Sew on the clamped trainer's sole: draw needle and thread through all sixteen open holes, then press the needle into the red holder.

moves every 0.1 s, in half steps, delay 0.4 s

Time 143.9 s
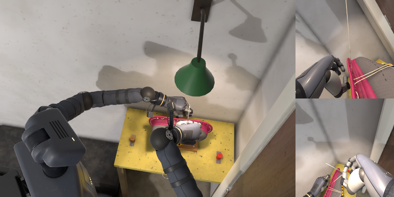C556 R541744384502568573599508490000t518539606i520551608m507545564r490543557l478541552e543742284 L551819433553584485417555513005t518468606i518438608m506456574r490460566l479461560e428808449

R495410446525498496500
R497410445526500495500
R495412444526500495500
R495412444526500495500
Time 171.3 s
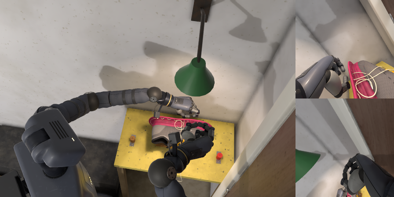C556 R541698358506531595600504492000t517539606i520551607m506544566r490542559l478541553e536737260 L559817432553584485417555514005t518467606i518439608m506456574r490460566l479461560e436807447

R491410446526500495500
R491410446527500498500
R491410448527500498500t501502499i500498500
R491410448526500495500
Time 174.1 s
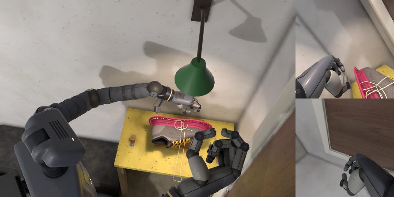C556 R534623315505458591600497493004t517533607i519560608m506543573r490540565l479538558e529720258 L559804433552584486417554512005t518467606i518439608m506456574r490460566l479461560e438802449

R509588552474500505500 L496504485496468512500
R509588552474500505500 L498504483496468515500
R509588552474500505500 L499504484496468515500
R509588554472498504500e504520495 L499502484496468512500
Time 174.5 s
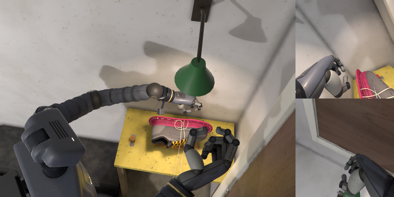C556 R535643327506477597600498493006t518532606i518562608m506544574r490540566l479539559e531727255 L558802430548587493412548494005t518467606i518439608m506456574r490460566l479461560e441804445

R509588554472498504500 L498504486496466512500
R509588552474500505500 L496504485498466513500e536494472
R509588552474500505500 L498504483498468513500e536488475
R507586553474500505500 L498504486496468515500e537482480
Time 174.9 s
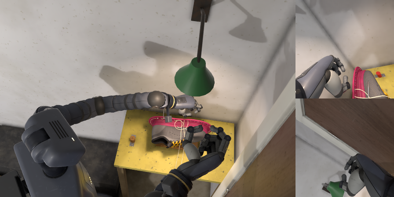C556 R537664338506497600600501494006t518532606i518562608m506544574r490540566l479539559e532732254 L557803427540592501412538472005t518467606i518439608m506456574r490460566l479461560e448807439

R509588554474500505500 L498504486496468515500e538474486
R509588554475500504500 L498502486496468512500e539476482
R509588554475500504500 L498504486496468512500e539482472
R509588554474500505500t500501500 L499504484498468513500
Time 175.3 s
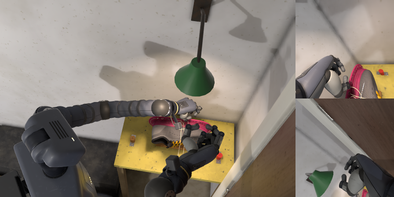C556 R540686351506519598600503493006t518532606i518562608m506544574r490540566l479539559e534735256 L556804424528596507420527447005t518467606i518439608m506456574r490460566l479461560e455805433

R507586553474500505500 L499506484498470513500
R508582549475500504500 L497516478497478510500
R506572545478500503500 L495524474498484506500
R504554535483500502500 L495526474498492503500
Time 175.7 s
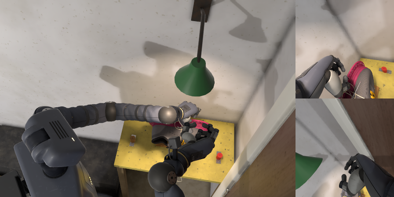C556 R541704361505535593600505493006t518532606i518562608m506544574r490540566l479539559e537738262 L556805421518598510432520430005t518467606i518439608m506456574r490460566l479461560e464800428

R503534522489500502500 L495524476
R502518511 L496516485
hold
hold
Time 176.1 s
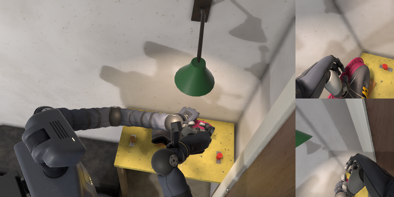C556 R543720371504550586599506492005t518533606i518562608m506544574r490540566l479539559e540740269 L555810416512599510440515421005t518467606i518439608m506456574r490460566l479461560e467801422

hold
L500514503
L502530504
L503534502502498501500
L503528502
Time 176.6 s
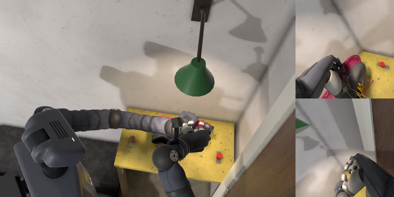C556 R543723372504552585599506492005t518533606i518562608m506544574r490540566l479539559e541740270 L554812414512599510440515421005t518467606i518439608m506456574r490460566l479461560e467802421

L502522501
L502516501
hold
hold
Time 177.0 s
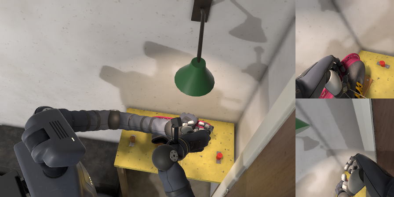C556 R543722372504552585599506492005t518533606i518562608m506544574r490540566l479539559e541740270 L555818415511599510441515421005t518467606i518439608m506456574r490460566l479461560e465804420

hold
L499502502
hold
hold
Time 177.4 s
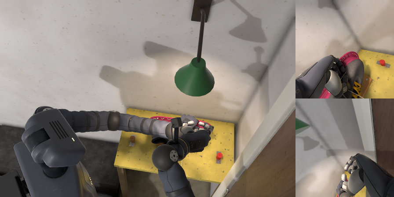C556 R543722372504552585599506492005t518533606i518562608m506544574r490540566l479539559e541740270 L555820415511599510440515421004t518467606i518439608m506456574r490460566l479461560e465805420

L500502500t499501501
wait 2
Lt499497501i500504500
L499502502500496500500t500496501i501505500
L499502502498492499500i501505500
L500502503498488499500i500505500
L502502501498484499500t500499500i500505500
L500502500498482499500t500498500i501505500
L500502500500482497500t500498500
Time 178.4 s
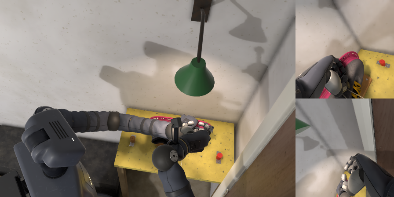C556 R543722372504552585599506492005t518533606i518562608m506544574r490540566l479539559e541740270 L555820415511599511442515420000t518464606i519442608m506456574r490460566l479461560e465805419

Lt500497500
L501502498498496499500t500496500
Lt500500499i500502498l500500499
Lt501498498i501505497m500500498r500500497l500500498
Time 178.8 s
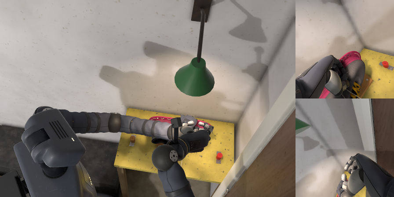C556 R543722372504552585599506492005t518533606i518562608m506544574r490540566l479539559e541740270 L555820415511599510452515413000t518462606i519448608m506456574r490460566l479461560e467804416

Lt501497497i501506496m500500497l501500497
L500500500i500505497m500500497r500500497
Lm500500497r500500497l501500497
Lm500500497r500500497
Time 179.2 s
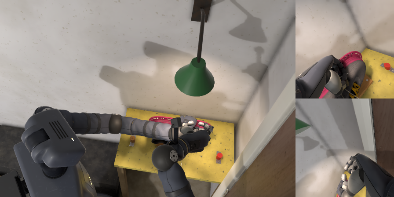C556 R543722372504552585599506492005t518533606i518562608m506544574r490540566l479539559e541740270 L555820415512599510455514412000t517461606i520448608m506456574r490460566l479461559e467804415

Lm500500497r500500497l500500498
Lm500500497r500500497l500500498
hold
Lt501495498i501505497m500500497r500499498l500499498
